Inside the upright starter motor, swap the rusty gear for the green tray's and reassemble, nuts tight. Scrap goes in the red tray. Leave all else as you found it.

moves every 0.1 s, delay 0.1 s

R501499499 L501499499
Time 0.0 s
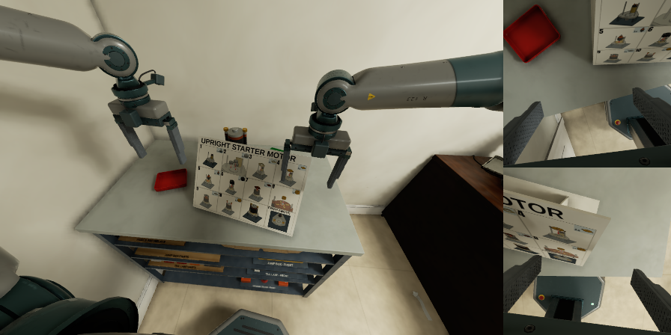C543 R541598338500600500598500479128e617516301 L431584349500600500598500479129e368495295

R501497499 L501497499
R501492499e500495501 L501492498e502493503
R501485498e500487501 L501484498e502485502
R501476498e500479501 L501475498e502477502
R501469498e500473500 L501468498e502472501
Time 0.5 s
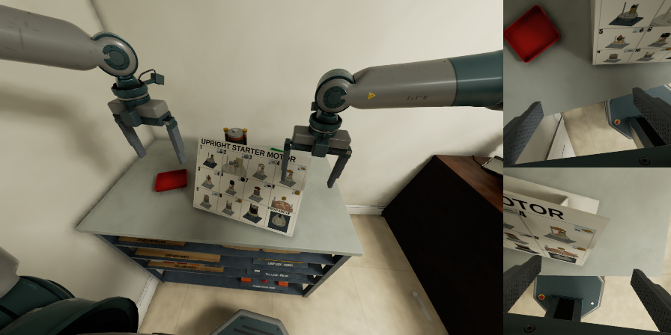C543 R541597338500600500598500479128e617516301 L431583349500600500598500479129e368495295

R501466498e499471500 L500466498e502470501
R500466499e499470500 L500466499e502470501
R500470499e499472501 L501469499e502471502
R500471499e499473501 L501471499e502472503
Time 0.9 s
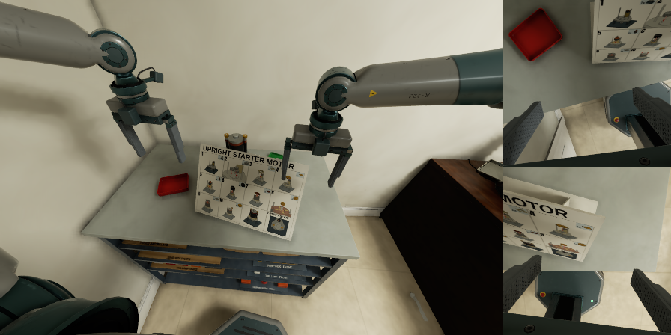C543 R541596338500600500598500479128e617515301 L431582349500600500598500479129e368494295

R501472499e500474501 L501471499e502472503
R501471499e500474501 L501471499e502472503
R501471498e500474501 L501471498e502472503
R501471498e500473501 L501471498e502471503
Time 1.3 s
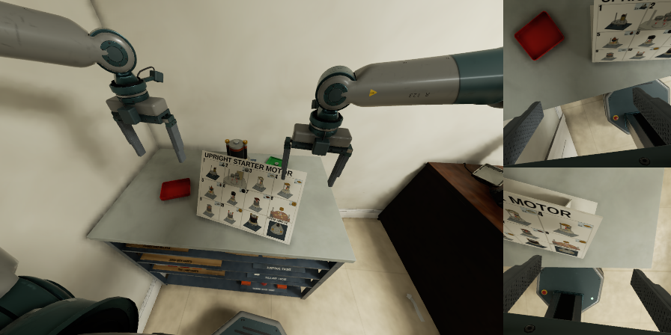C543 R541596338500600500598500479128e617515301 L431582349500600500598500479129e368494295

R501471498e500472501 L501470498e502471503
R501471499e500472501 L501470498e502470503
R501472499e500473502 L501472499e502471504
R501476499e500475502 L501476499e502473505
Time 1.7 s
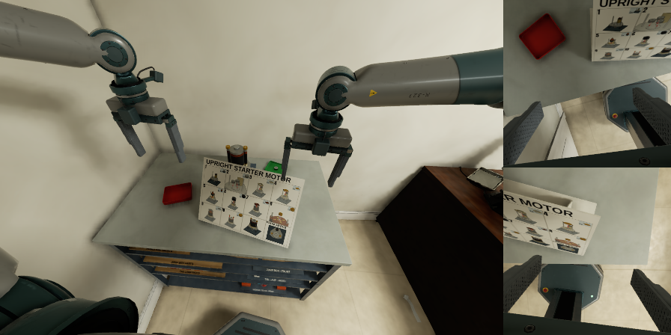C543 R541596338500600500598500479128e617515301 L431582349500600500598500479129e368494295

R501484498 L501484499e502481505
hold
hold
hold
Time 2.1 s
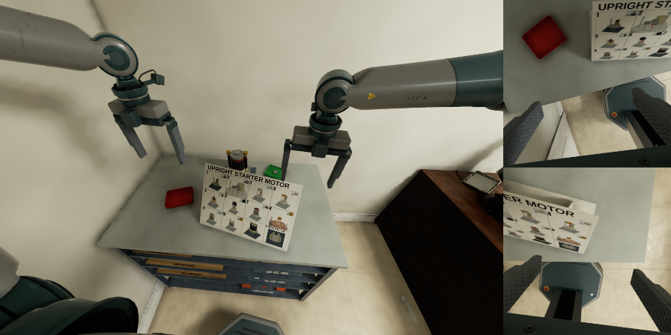C543 R541598338500600500598500479128e617516301 L431584349500600500598500479129e368495295

hold
B500500501
B501500507
B503499517
R500499499 B506498530
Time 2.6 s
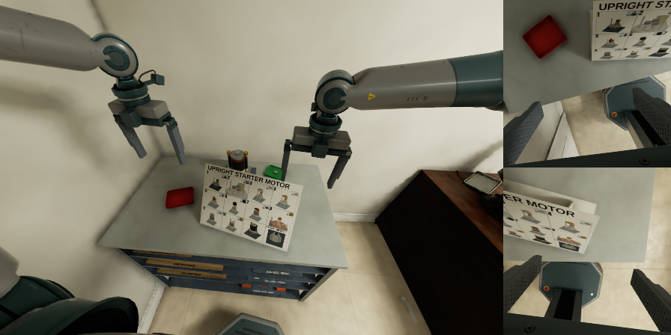C543 R541598337500600500598500479128e617516301 L431584349500600500598500479129e368495295

B508498541
B509498552
B511498560
B513498568
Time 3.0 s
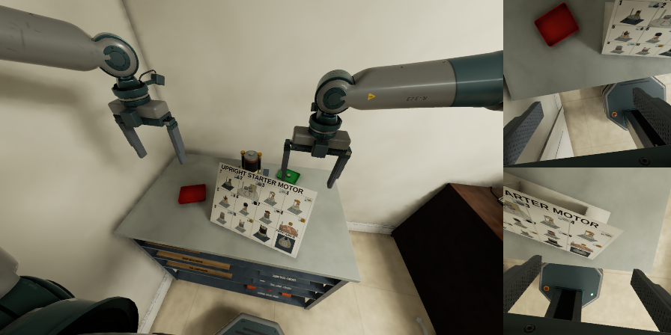C543 R541598338500600500598500479128e616516301 L431584350500600500598500479129e368495295

B514498575
B514497579
B514497581
B515497582
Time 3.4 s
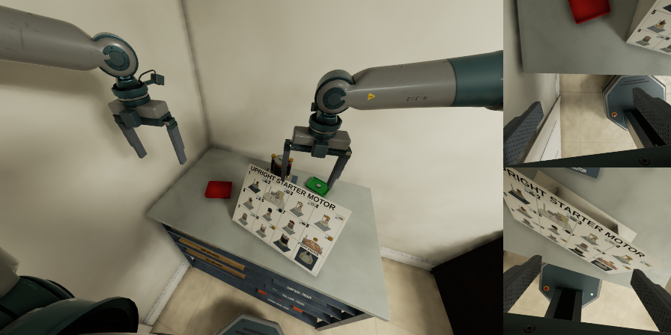C543 R541598338500600500598500479128e617516301 L431584349500600500598500479129e368495295

B515497581
B514497577
B513498571
B512498565
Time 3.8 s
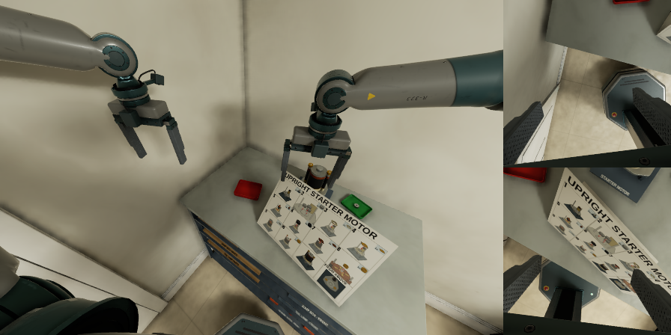C543 R541598337500600500598500479128e617516301 L431584349500600500598499479129e368495295

B510498557
B508498547
B506499536
B504499524
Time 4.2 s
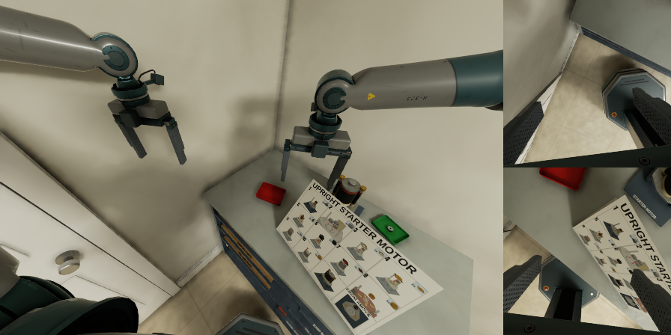C543 R541598337500600500598500479128e617516301 L431584349501600500598499479129e368495295

B502499512
hold
hold
hold
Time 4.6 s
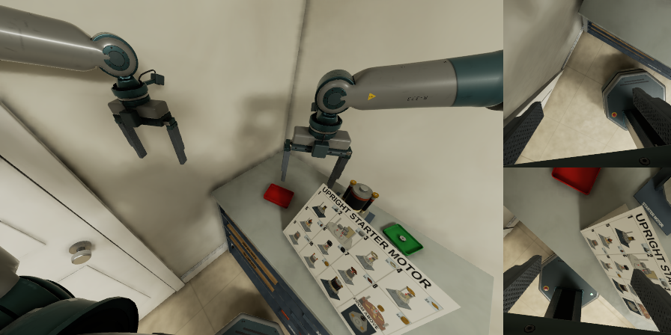C543 R542598337500600500598500479128e617516301 L431584349500600500598500479129e368495295

hold
hold
R511502503500506500500
R523506507500512500500
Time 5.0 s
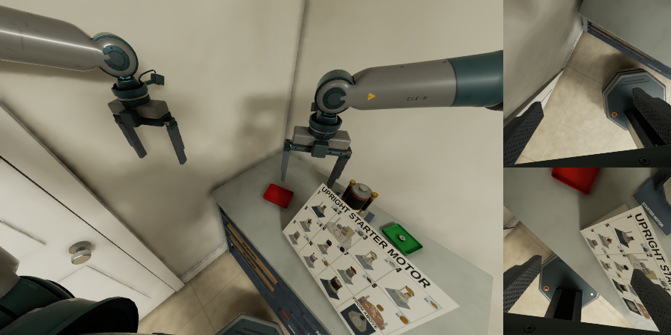C543 R541598338500600500598500479128e617516301 L431584349500600500598500479129e368495295

R537510511500518500500
R545512513500522500500
R548513515500524500500
R549513516501525500500e523510485
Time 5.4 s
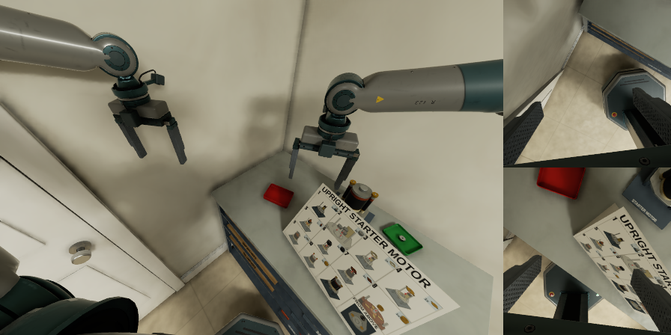C543 R550600341500600499593500464128e622518298 L431584349500600500598500479129e368495295

R549513517501526500500e521509485
R549513517501526500500
R549513517500526500500
R550514517500526500500
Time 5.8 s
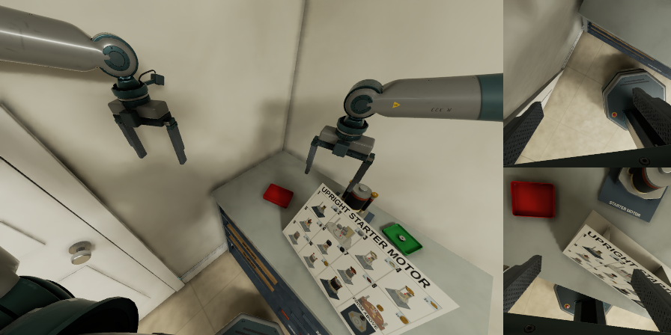C543 R565604346500600500580500440128e630521293 L431584349500600500598500479129e368495295

R550514517500526500500
R550514517501526499500
R549514516501526499500e512510491
R548514516501526499500e510510493
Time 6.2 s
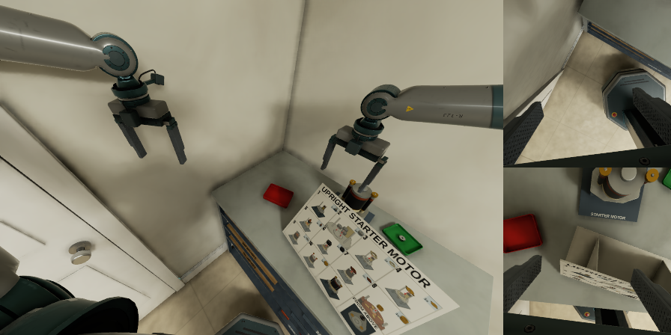C543 R580609352499600499560500420128e635525289 L431584349500600500598500479129e368495295

R548515516500526500500e509511494
R549517516500526500500e508513496
R548518516500525500500e506513498
R548518516501525499500
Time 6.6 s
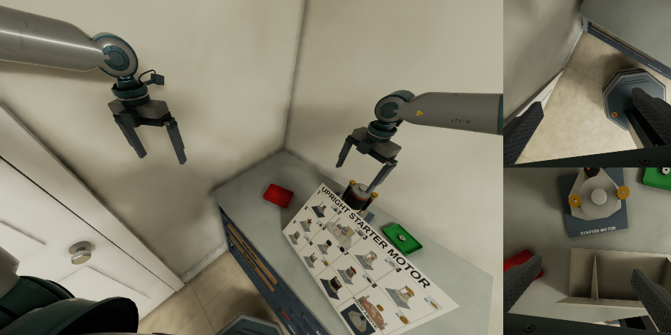C543 R595614358500600500535500406128e639528286 L431584349500600500598500479129e368495295

R548518516501526499500
R547517516501525499500
R542516514500523500500
R535513512500519500500
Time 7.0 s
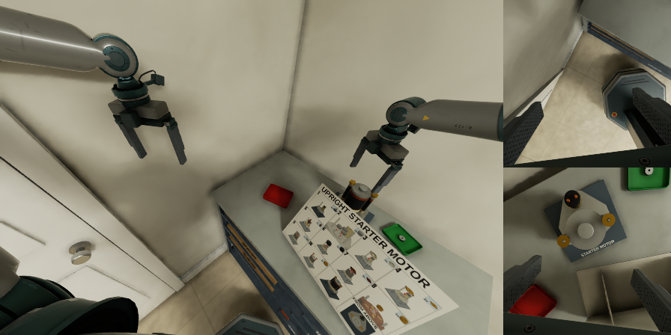C543 R609620363500600500509500400128e640533285 L431584349500600500598500479129e368495295

R523509507
hold
R504500500501502499500
R501499499
